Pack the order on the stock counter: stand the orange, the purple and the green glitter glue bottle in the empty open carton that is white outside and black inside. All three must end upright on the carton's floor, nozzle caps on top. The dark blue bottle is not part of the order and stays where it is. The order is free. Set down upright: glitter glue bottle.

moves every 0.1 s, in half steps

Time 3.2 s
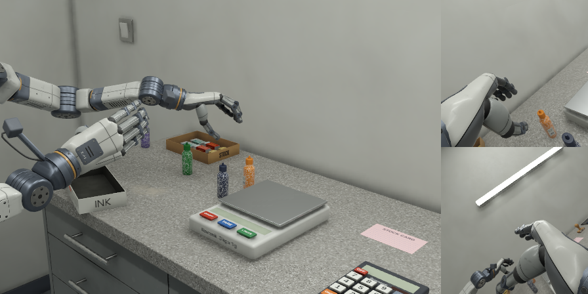C519 R446571503510492599590458487096t515488623i521606624m504606625r487607622l472604602e374591411 L505605599556583498420553473058t515490625i521417625m504416625r488416622l473417611e394593616

L542524480516520523500
L539524483514518522500l499497498
L534520485513518519500l499497498
L528518487510514516500l499497498
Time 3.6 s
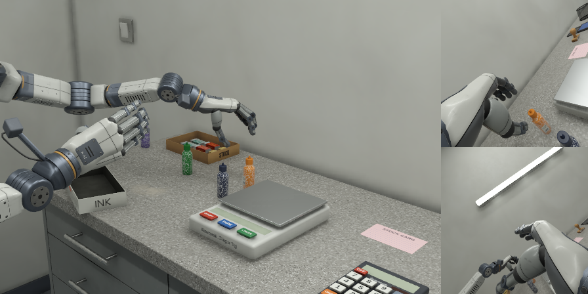C519 R446571503510492599590458487096t515488623i521606624m504606625r487607622l472604602e374591411 L513611595542591500410542490058t515490625i521417625m504416625r488416622l473418611e405588611

L523514489509512513500l499496498
L515510492507508508500l499496498
Ll499496498
L500500500500500500500
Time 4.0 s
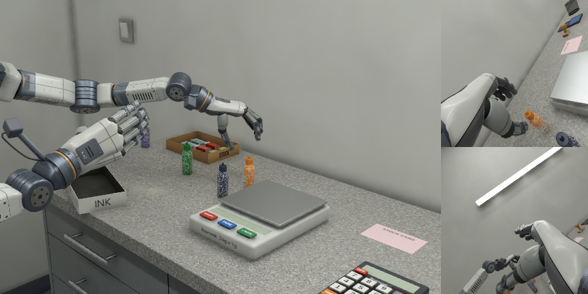C519 R446571503510492599590458487096t515488623i521606624m504606625r487607622l472604602e374591411 L515612594537593502407537495058t515490625i521417625m504416625r488416622l473417611e409586607

hold
hold
L506512501
L514530502
L519550502
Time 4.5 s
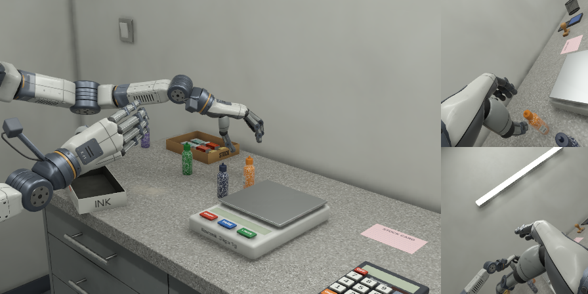C519 R446571503510492599590458487096t515488623i521606624m504606625r487607622l472604602e374591411 L517615594537593502407537495058t515490625i521417625m504416625r488416622l473417611e410587605

L519564502t500499500i500501500m500501500r500501500l500495498
L513570501t500498500r500505500l500501498
L506564501t500493500i500504500m500502500r500506500l499503498
L502550501t500489500i500512500m500511500r500510500l499504498
